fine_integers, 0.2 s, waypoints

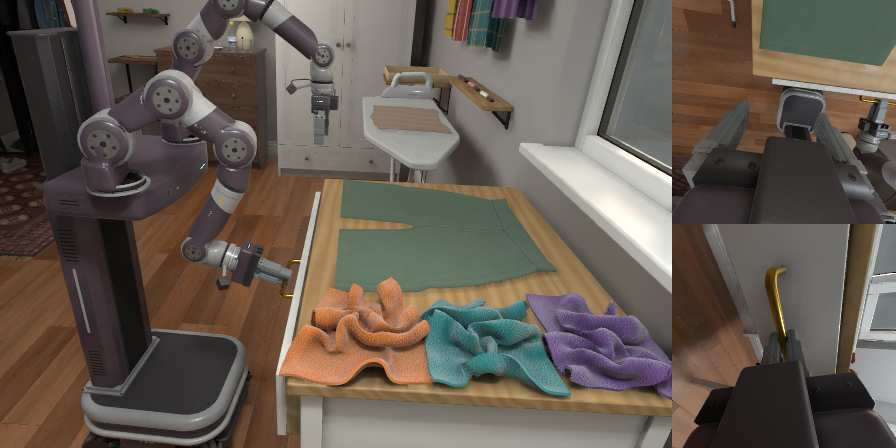R 418 -144 63, 95 4 -32, 32 2 95, 12. L 455 230 322, 0 0 -100, 0 -100 0, 94. Base. Camera 619 -1105 680, -8 90 -43, 99 10 3
41829,-14351,6296,14146,14867,10574,1190,45454,22995,32184,31408,-1,12,9400,0,0,0

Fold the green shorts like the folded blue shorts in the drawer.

45204,-14205,6256,14145,14754,10630,44,45575,22980,32117,31409,-1,-13,9400,0,0,0
